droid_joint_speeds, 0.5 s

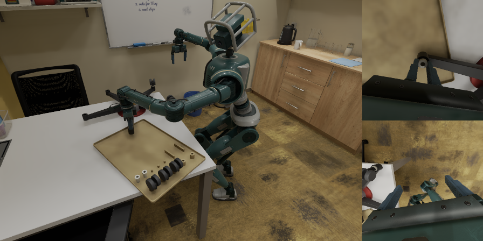R joints 112 79 -87 109 -78 112 -104, 368 -401 232, 1 0 -100, -70 -72 -1, 110. L joints 83 43 -80 72 84 -93 47, 562 299 74, 0 -1 -100, 32 -95 1, 22. Torso joints 239. Base. Camera 168 1187 733, 10 -82 -56, -99 -11 -1

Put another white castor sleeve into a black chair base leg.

[0.00, 0.00, 0.00, 0.00, 0.00, 0.00, 0.00, 0.00, 0.01, 0.00, 0.00, 0.01, 0.00, -0.01, 0.00, 0.70, 0.000, 0.000, 0.000, 0.000]
